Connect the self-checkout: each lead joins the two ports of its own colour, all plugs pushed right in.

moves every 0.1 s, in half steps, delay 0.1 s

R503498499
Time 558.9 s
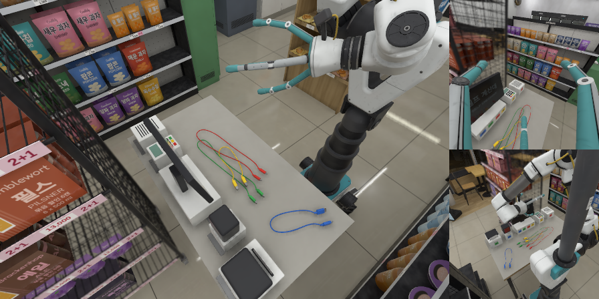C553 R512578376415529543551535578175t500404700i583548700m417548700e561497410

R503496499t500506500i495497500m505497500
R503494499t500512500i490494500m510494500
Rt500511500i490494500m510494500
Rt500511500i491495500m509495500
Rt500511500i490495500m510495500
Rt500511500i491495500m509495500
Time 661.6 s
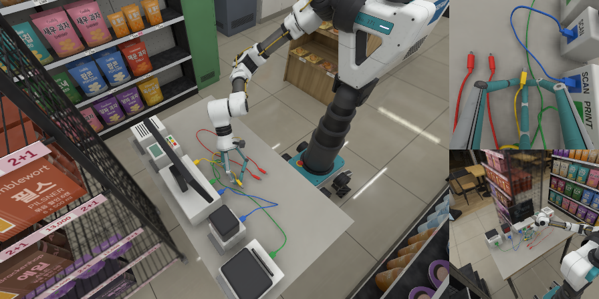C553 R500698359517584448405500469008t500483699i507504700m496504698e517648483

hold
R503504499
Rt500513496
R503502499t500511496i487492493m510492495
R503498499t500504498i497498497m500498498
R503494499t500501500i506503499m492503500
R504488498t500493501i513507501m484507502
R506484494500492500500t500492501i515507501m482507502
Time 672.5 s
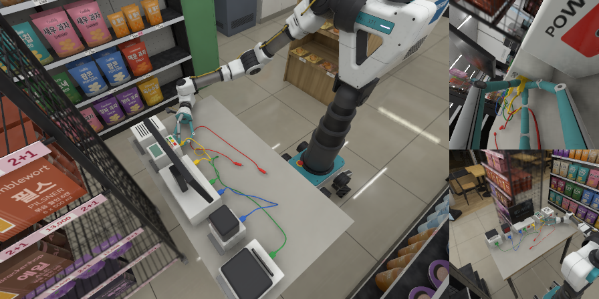C553 R440691403498507400504600507004t500486696i503505695m496505695e525653496

R497500498t500522492i478485488m522486488
R502500501t500499500i500500501m500500501
R505500503i501500500
R507498504t500499500i501501500m499500500
R512498507t500500499i502501499m500501499
R514496515t500499499i502501499m499501499
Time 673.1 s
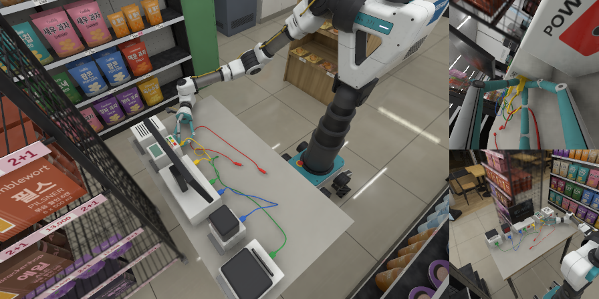C553 R440691404498508400504600508010t500482697i505506696m494506697e526654497

R514490536t500499500i502501500m498501500
R517480556t500495503i506501503m495500503
R531462563501500503500t500504500i498496499m503496499
R546452556502498508500t500516495i484489492m517489492
R558448535508496526500t500498501i507504502m493504502
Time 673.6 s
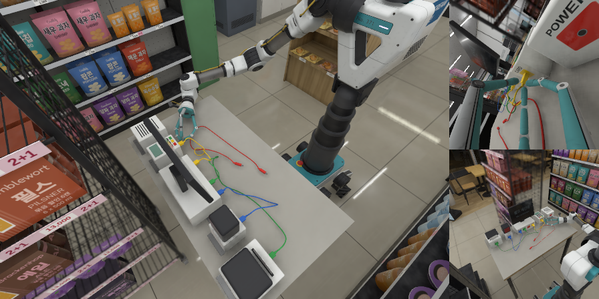C553 R443688412497509400504600508009t500483697i506504696m494504696e530654505

R561454514515494546500t500494504e543490578
R556466499521490560500e534488565
R549472491524488567500
R542480487525486569500
R537480484525484569500
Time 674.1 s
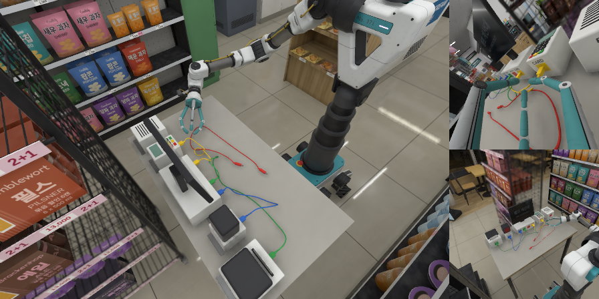C553 R453682415498520402471594519024t500481700i516509699m484509699e539653520

R534484485525480569500
R534484485525478569500
R532486484526476568500
R532486484524474567500
R530486483525472565500
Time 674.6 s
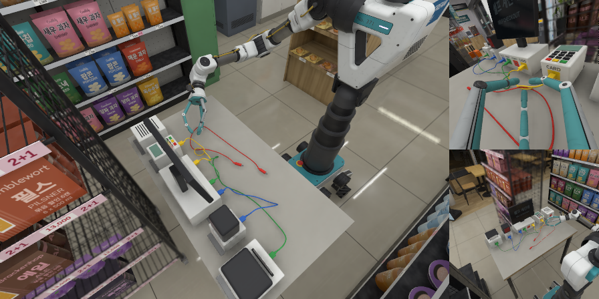C553 R459680412498535407429565526024t500481700i516509699m484509699e541650527

R530486485525470565500
R530488485526468563500
R530488483524466562500
R529488482524464562500
R529488482525462560500
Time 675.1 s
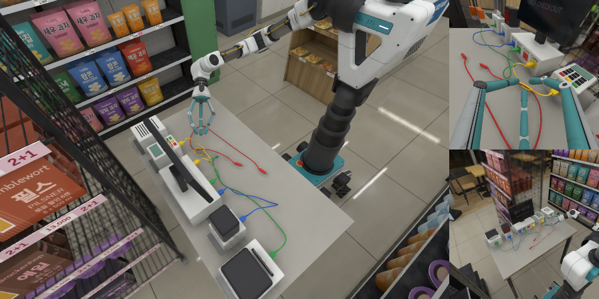C553 R465679409498550414404524516024t500481700i516509699m484509699e539645530

R529490482526460559500
R526490483525458558500
R527490481526456556500
R527490481526454556500
R527490481525452553500
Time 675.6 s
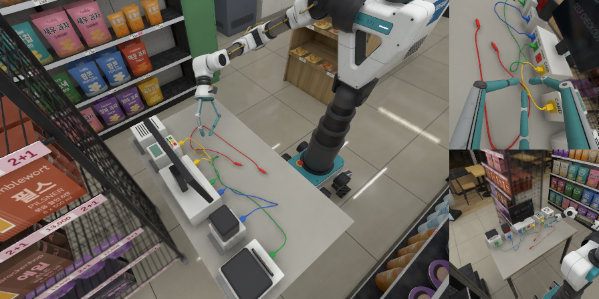C553 R470679407498564423402483488024t500481700i516509699m484509699e534641530

R527490481526450552500
R527492481525448549500
R527492481526448547500
R527492481524446546500
R525492480525444544500
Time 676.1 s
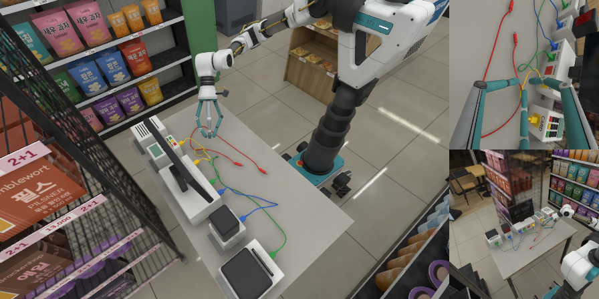C553 R475678404499576435423457452024t500481700i516509699m484509699e527637527

R525492480525442542500
R526492478526440540500
R526492478524440539500
R528492479525438537500
R526494478526438535500
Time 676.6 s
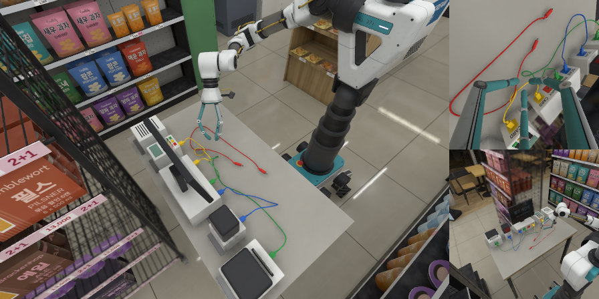C553 R479678401499585448463451421024t500481700i516509699m484509699e520635520

R526494478525436533500
R527494476524436530500
R526494478525434528500
R527494476525434526500
R526494478526432524500
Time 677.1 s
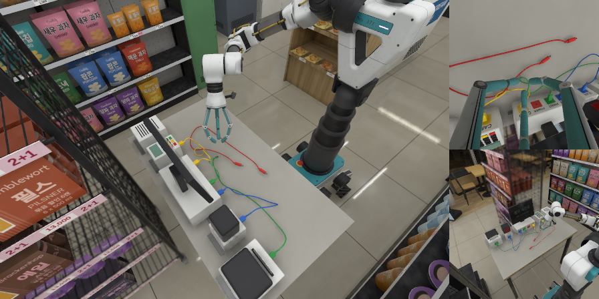C553 R484678397499593463511463408024t500481700i516509699m484509699e513633510

R527494476525432521500
R527494476525432521500
R528496475524430518500
R528496475523430516500
R528496475525430512500
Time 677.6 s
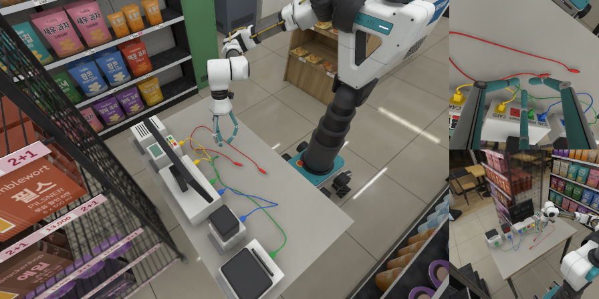C553 R489678394499598479557483420024t500481700i516510699m484509699e507630497

R531496474525430509500
R532496472524428507500e477474432
R533496470522430506500e472458436
R536496470519442504500e472448445
R535496471515456502500e474446453
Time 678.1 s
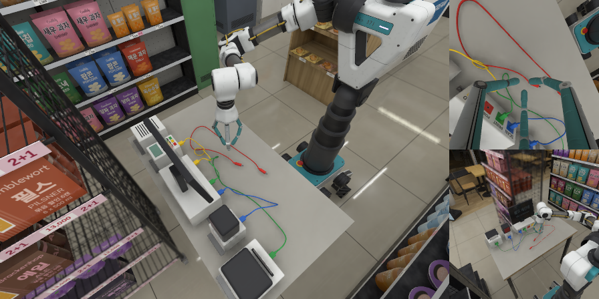C553 R495678389500600495589498454024t500481700i516510699m484509699e503626484

R527498481509474500500e483462470
hold
hold
hold
hold
Rt500499500i501500501m499500500
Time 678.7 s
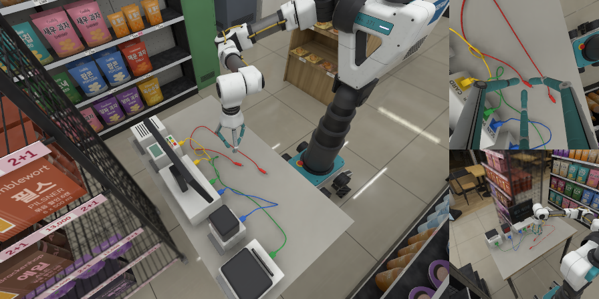C553 R499678387500600500595500469024t500481700i516510699m484509699e499619477

Rt500488503i510506504m490506503
Rt500464506i532518506m468518506
Rt500447503i552530503m448530503
Rt500445497i552530496m448530496
Rt500462494i533519494m467519494
hold
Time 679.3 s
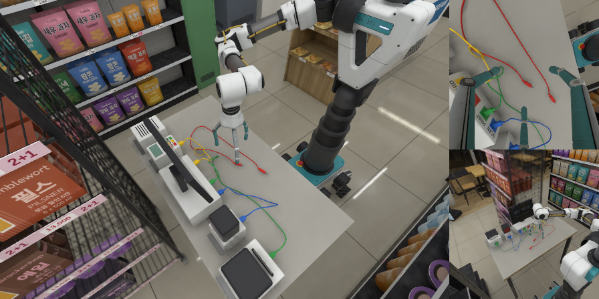C553 R499678387500600500595500468146t500422704i569540704m431540704e499619477

Rt500494498i504502498
hold
Rt500503500i498499499m502499499
Rt500509500i493496500m507496499
R503498499t500512500i490494500m509495500
Rt500512500i490494500m510494500
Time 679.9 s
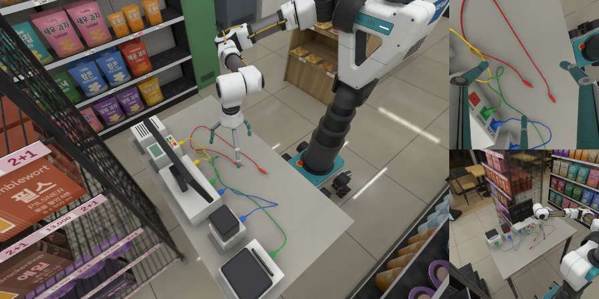C553 R499678387500600500595500468170t500409700i579546700m421546700e499619477

Rt500512500i490494500m510494500
Rt500512500i490494500m510494500
Rt500511500i490494500m510494500
Rt500512500i490494500m510494500
Rt500512500i490494500m510494500
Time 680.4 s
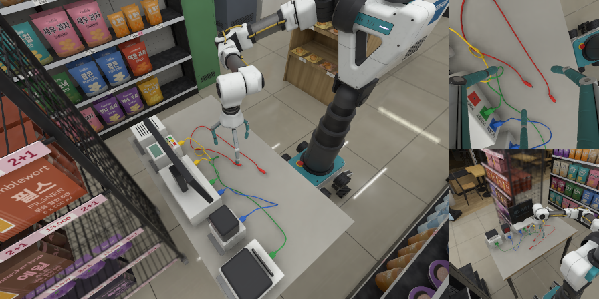C553 R499678387500600500595500468129t500430700i562536700m438536700e499619478

Rt500512500i490494500m510494500
Rt500512500i490494500m510494500
Rt500512500i490494500m510494500
Rt500512498i490494500m510494500
Rt500512486i490494494m510494494
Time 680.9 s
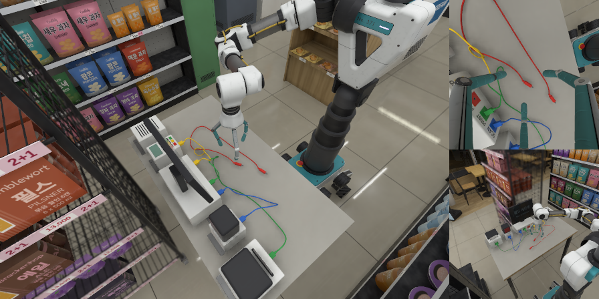C553 R499678387500600500595500468090t500451700i545526700m455526700e499619478

Rt500512476i489494484m511494484
Rt500512473i490494473m510494473
Rt500511484i491495476m509495476
Rt500510493i492495486m508495486
Ri492495496m508495496
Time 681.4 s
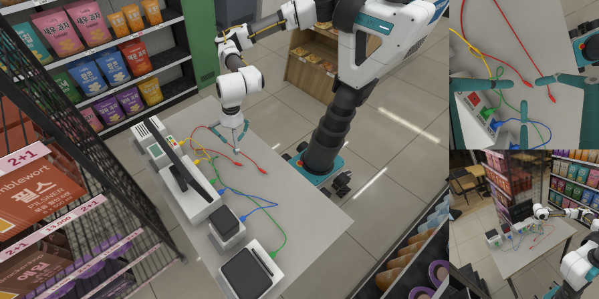C553 R499678387500600500595500468045t500473669i526515672m474515672e499619478

Rt500505500i495497499m505497499
Ri495498500m505498500
Rt500506498i494497497m507497497
Rt500501500i498499500m502499500
R503500499
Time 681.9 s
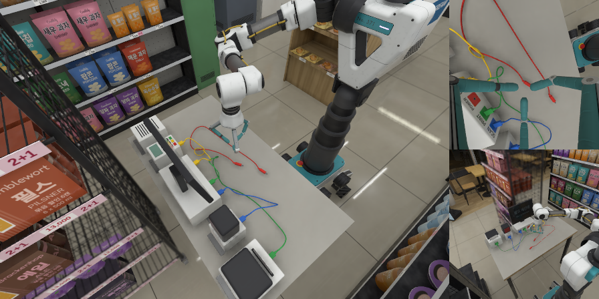C553 R499678387500600500595500468024t500482667i516509667m484509667e499619478

R503502499
R503504499t500499500
R503506499
R503506499
R503508499
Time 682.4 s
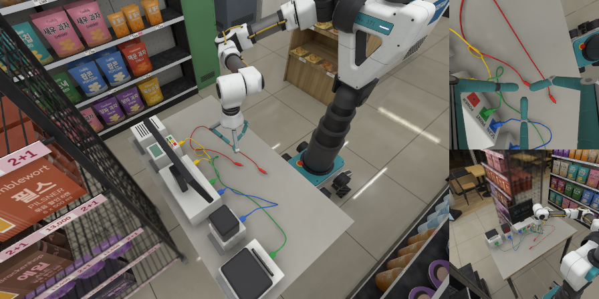C553 R499678387500600500595500468024t500481667i516509667m484509667e499620478

R503510499
R503514499
R503516499
R503516499
R503518499
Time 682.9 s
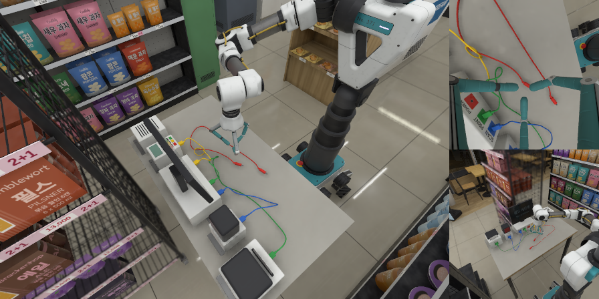C553 R499681387500600500595500468024t500481667i516509667m484509667e500621478

R503520499
R503522499
R503524499
R502526501
R502526501
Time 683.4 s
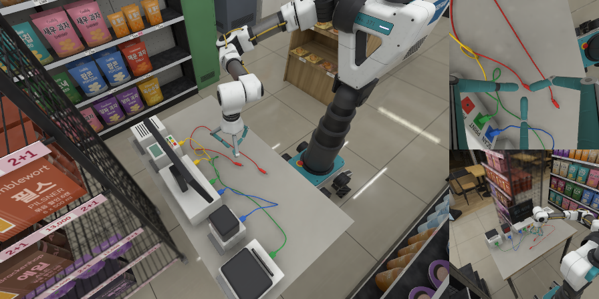C553 R499686387500600500595500468024t500481667i516509667m484509667e501622478

R502528501
R503530499
R503534499
R503534499
R502524501
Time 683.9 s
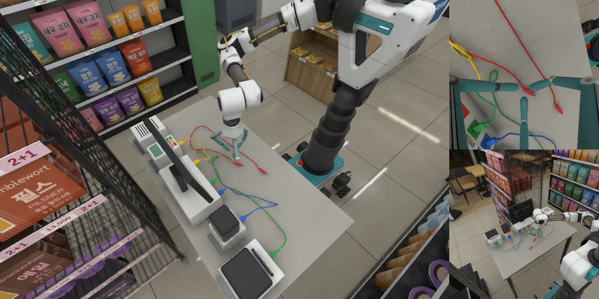C553 R499692387500600500595500468024t500481667i516509667m484509667e502625478

hold
hold
hold
hold
R503520479502496501500
R506540462502494501500
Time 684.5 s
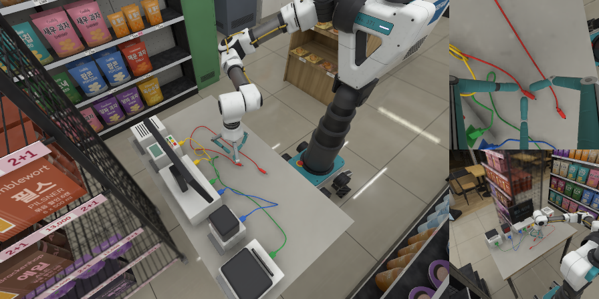C553 R499695387500600500595500468024t500481667i516509667m484509667e502626479

R507554460502492501500
R506552473
R503540490
R501530498
R503518499
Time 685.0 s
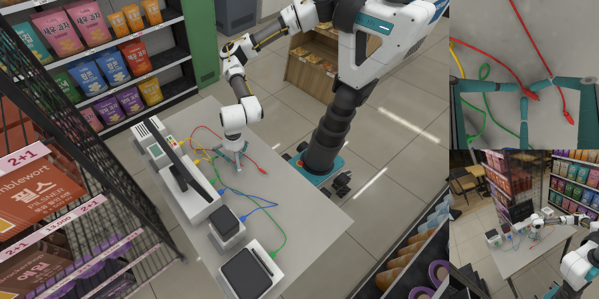C553 R499704381500600501596500472024t500481667i516509667m484509667e504630473

R503512499
hold
hold
hold
Rt500504501i496498500m504498500
Rt500509501
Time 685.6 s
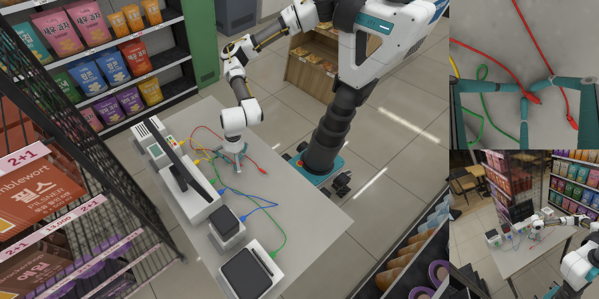C553 R499706381499600500596501472024t500482666i516509667m484509667e505631473

Rt500504501i496498500m504498500
Rt500503501i496498500m504498500
Ri496498501m504498501
Rt500501500i498499499m502499499
Rt500504498i494497497m505497497
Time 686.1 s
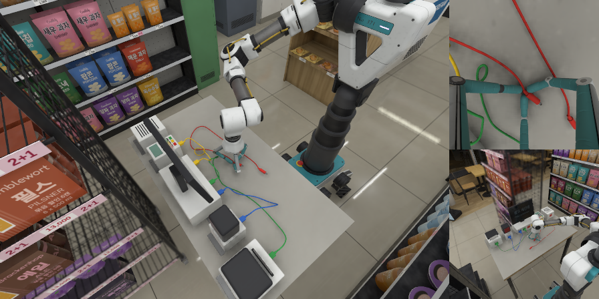C553 R499706381499600500596501472011t500490666i511506667m490506667e505631473

Rt500507497i491495495m508495495
Ri492496496m508496496
Ri493496497m506498498
Rt500504499i493496497m506498498
hold
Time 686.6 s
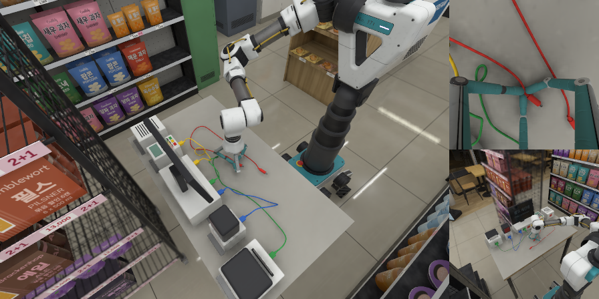C553 R499706381500600500596500472003t500494664i508505665m493502665e505631473

hold
hold
Rt500504498m507498497
hold
Ri492495497
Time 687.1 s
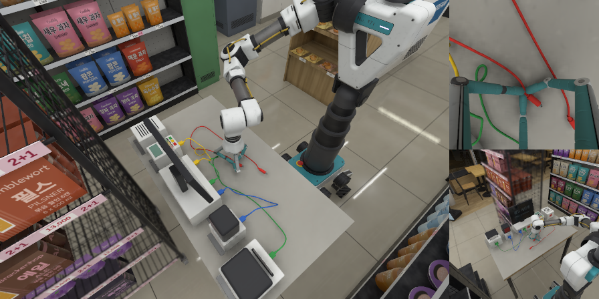C553 R499706381500600500596500472002t500494665i508505666m493502665e505631473

hold
hold
hold
hold
hold
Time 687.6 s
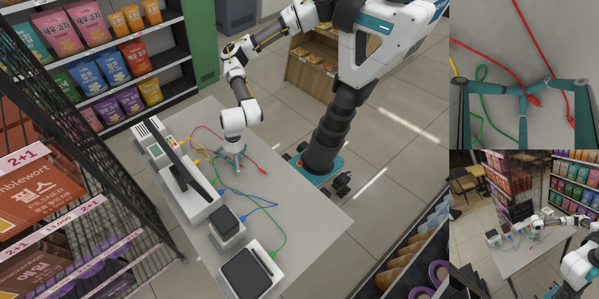C553 R499706381500600501596500472002t500494665i507505666m493501665e505631473

R504492500
R503480499500502500500t500506497i491494495m509498496
R500456500500508500500t500507497i490493495
R495434497499518502500t500506497i491494495m508498496
R492434498499538502500t500504498i493495496m506499497
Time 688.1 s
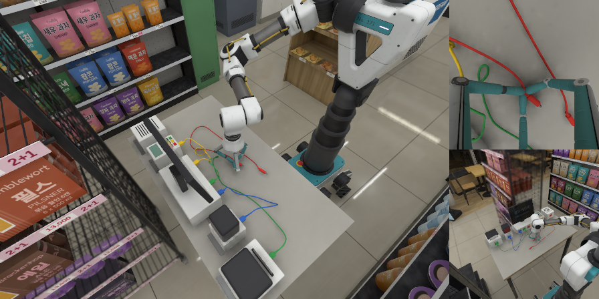C553 R499703381500600500595500470002t500495665i507505666m493501665e504630473

R489444496499556502500m507499497
R488460498499568502500
R487470495499574502500
R488480498499576502500
R487484495497578501500
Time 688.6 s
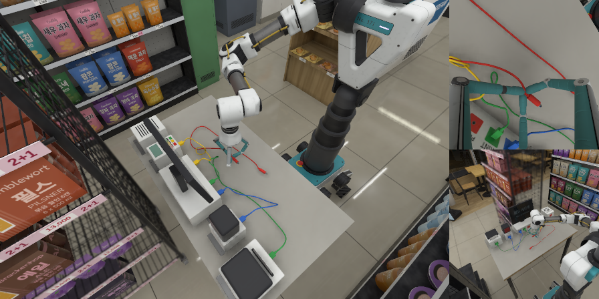C553 R496694381499600500576501436002t500495665i507505666m493502666e504629472

R487486495497578501500
R487488495497576501500
R487490495497576501500e506510497
R487494495496576502500
R484494496496578502500
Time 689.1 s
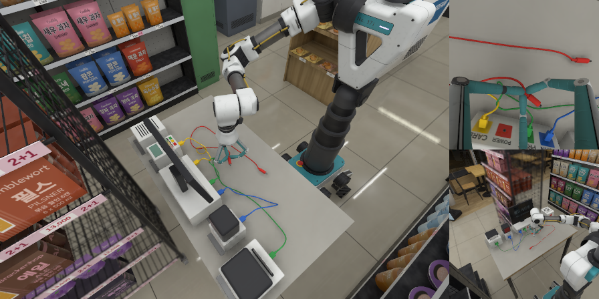C553 R493692380498600499534499406002t500495665i507505666m493502666e505632471

R484496496497578501500
R485496494497578501500
R483498493497576501500
R482500492496576502500
R477502492496576502500
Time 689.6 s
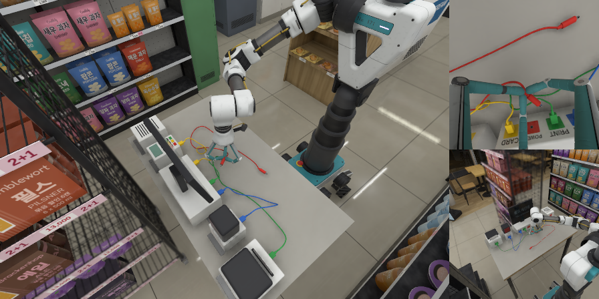C553 R489691379497600498481497402002t500495665i507505666m493502666e507635469

R470508488495576501500
R461512480496572500500
R453520473497554501500
R451524470
R463520476
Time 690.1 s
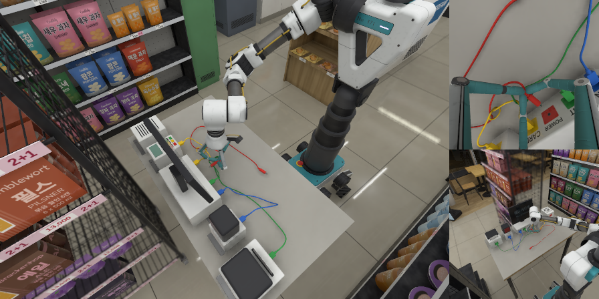C553 R482694375496600497439495421002t500495665i507505666m493502666e510638465

hold
hold
R500498500499500502500
hold
R503498499
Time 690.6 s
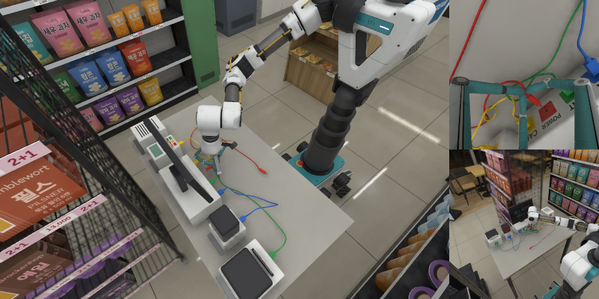C553 R478696373495600498437495423002t500495665i507505666m493502666e510637461

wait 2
R496498495503500495500t500505498i492494496m508498497
R489496491503500490500i491494495m508498496
R485496489
R490498490t500506497
R492496493
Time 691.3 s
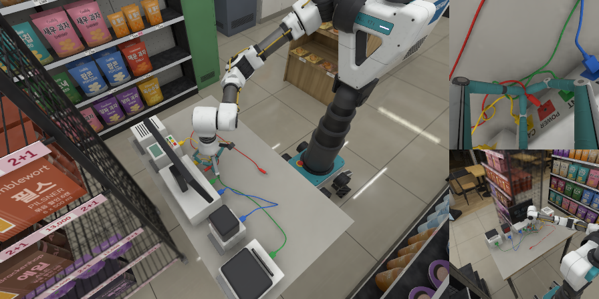C553 R476696372499600499436498423002t500495665i507506667m493502666e510636458

R494496494
R494496494i491493495
R495498493
R497498494
R494498494t500507496i490493494m510497495
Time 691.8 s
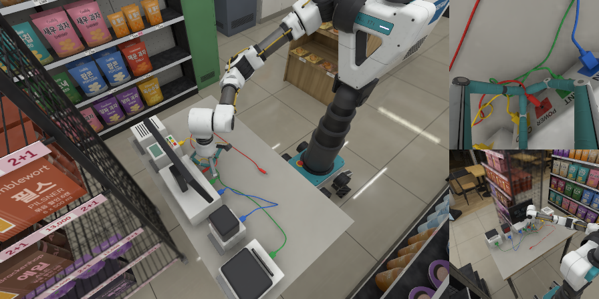C553 R475696371499600499436499423002t500495666i507506667m493501666e509635456

R492498493t500508495i488492493m511497494
R492498493t500509494i487491492m512497493
R492498493m512497493
hold
R494498494502498497500t500510495
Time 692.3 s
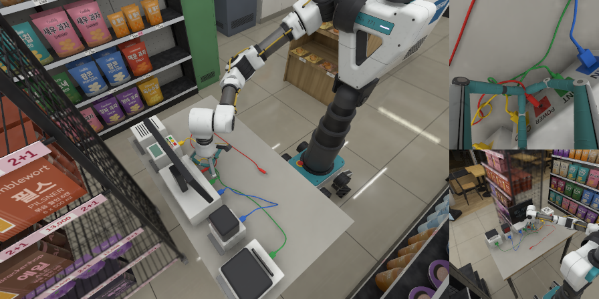C553 R474696370498600498435497424001t500495665i507505667m494498666e510635456

R496498495
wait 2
R502498501
R509498505
R515498511m512498493
R520498514
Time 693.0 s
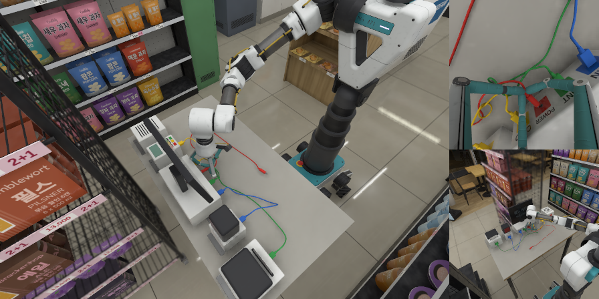C553 R474696370498600498435497424000t500496666i507506667m494499666e510635456

R522498515t500508495i489492493m511498494e497500517
R520496514t500506497i490493495m509499496
R516498509
R511498504
hold
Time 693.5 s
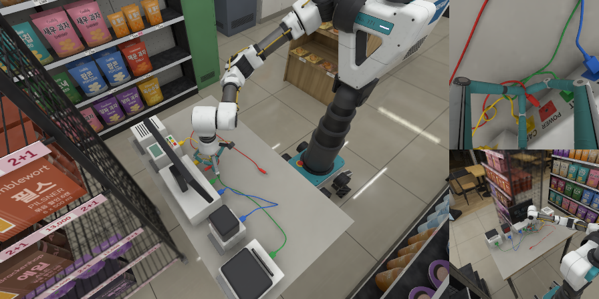C553 R477696373499600499436499423000t500496666i507506667m494499666e509636459

hold
hold
R498496496499490502500
R493494492500482504500
R492494491500482504500
R492494491
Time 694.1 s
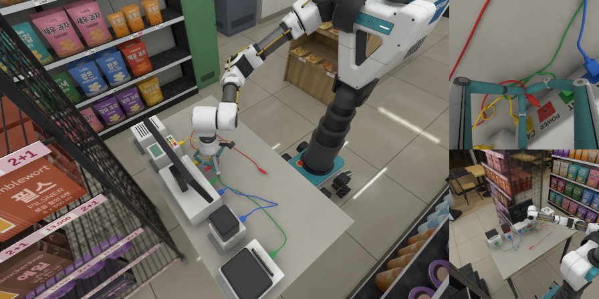C553 R477696372498600499440498420000t500496666i507506667m494499666e509636459

R492496493
R494496494
R494498494
R495498493
R495498493
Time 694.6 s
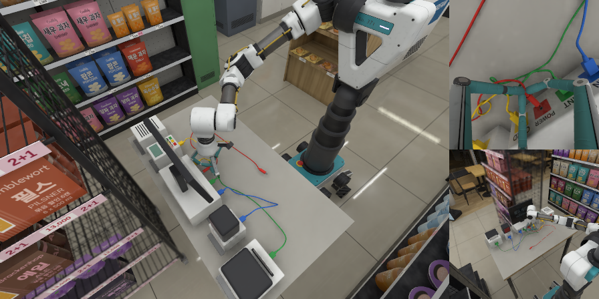C553 R475696371498600499443498418000t500496666i507506667m494499666e509634458

hold
R494498494t500508495i489492493m510499494
R492498493t500509495i487491492m512498494
Rt500510494i486490491m513497493
hold
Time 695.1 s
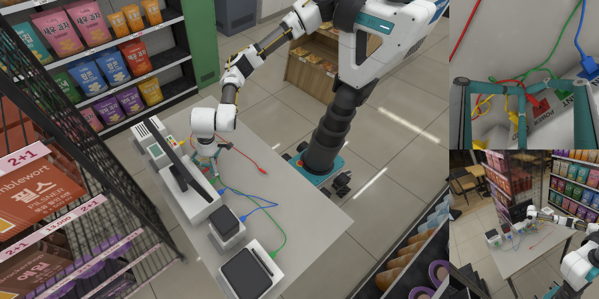C553 R474696371497600498442496419000t500495667i507505668m494498667e509634457

Rt500511493m513498492
hold
hold
R500498500502496497500
R506500506
R512500511
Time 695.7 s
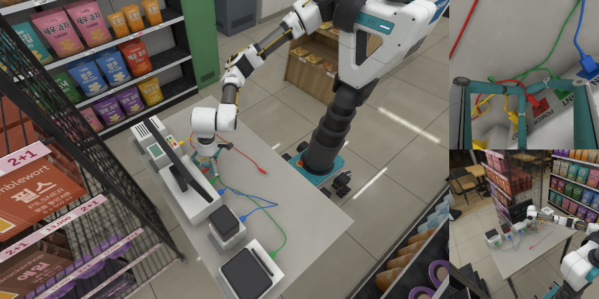C553 R474696370496600497442495419000t500495666i507505668m494498667e509635458

R517500514
R522498515t500509495i488491492m511498494
R521496512t500507496i490492494m509499495
R516496509
hold
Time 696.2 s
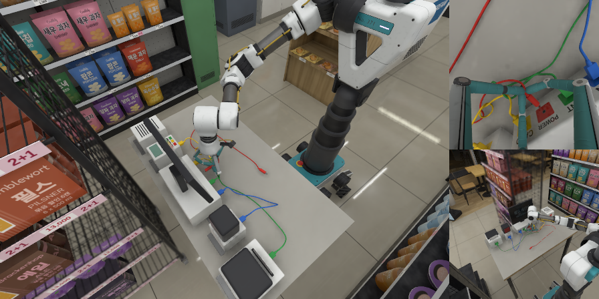C553 R477696373497600498443497418000t500495666i507506668m494499666e509636460

hold
hold
hold
R495498497
R488500493
R485500489499500502500
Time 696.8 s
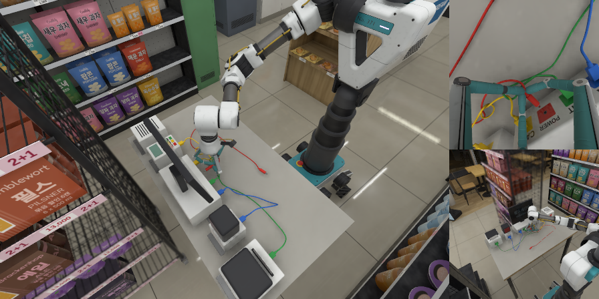C553 R477696373498600498443497418000t500495666i507506668m494499666e509636461

R487498490
R492498491
R494496494
R497498494
R496496495
